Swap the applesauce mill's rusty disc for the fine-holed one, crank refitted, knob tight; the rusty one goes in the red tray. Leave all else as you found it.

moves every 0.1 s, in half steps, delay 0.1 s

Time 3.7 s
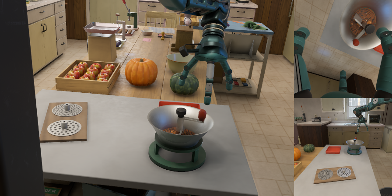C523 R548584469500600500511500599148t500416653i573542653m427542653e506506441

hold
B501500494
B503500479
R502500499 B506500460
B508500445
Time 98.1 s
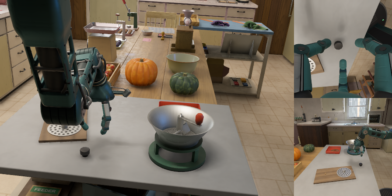C523 R459632481497598482466482408059t500462653i533519653m468519653e456576409

R451570495499486507500
R480548497500492504500
R496524500
hold
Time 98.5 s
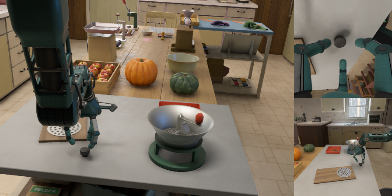C523 R452642481495598481473481406059t500462653i533519653m468519653e455576409

hold
hold
hold
R500510500t500503500i497498500m503498500
R500520500t500505500i495497500m505497500
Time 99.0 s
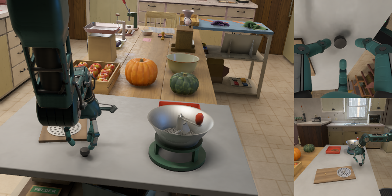C523 R452643481495598482473481406059t500462653i533519653m468519653e455576409

R500532500t500505500
R500534500t500505500i495497500m505497500
R500532500t500505500i495497500m505497500
R500522500t500505500i495497500m505497500
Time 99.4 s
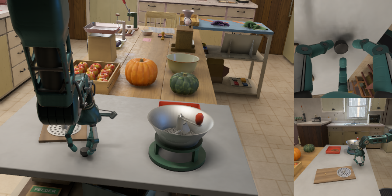C523 R452650481495598481473481406044t500470653i527515653m474515653e455575410

R500512500t500505500i495497500m505497500
Rt500505500i495497500m505497500
Rt500505500i495497500m505497500
Rt500505500i495497500m505497500
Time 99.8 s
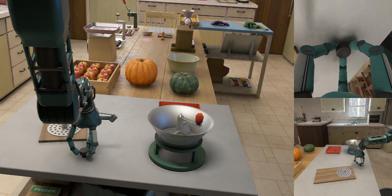C523 R452651481495598482473481406032t500476653i521512653m479512653e455575411

Rt500504499i495497498m505497498
Rt500511495i485492492m514492492
Rt500518491i477487486m523487486
Rt500520490i475486485m524486485
hold
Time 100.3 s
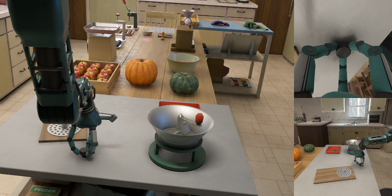C523 R452651481495598482473481406028t500477652i520511652m481511652e455575411

R500500500t500518491
R500498500
R500486500
R503470501
R515444503500504500500
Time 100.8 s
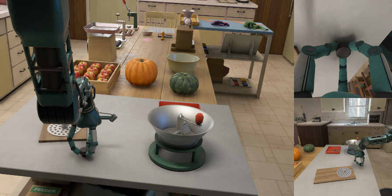C523 R452650481495598482473481406028t500477652i520511652m481511652e455575410

R532422505500508500500
R557410507500514500500
R578408509500516500500
R594414512500518500500
